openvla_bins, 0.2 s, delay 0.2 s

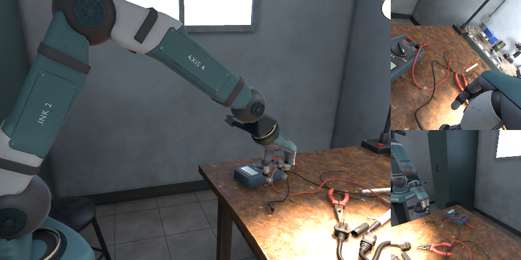R 211 120 766, 0 94 34, 91 -14 38, 17, tips 16 25 124, 16 69 125, 6 43 73. Camera 485, 0 -94 -35

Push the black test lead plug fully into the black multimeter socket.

126 142 132 128 128 128 59 128 128 128 128 128 128 128 128 128
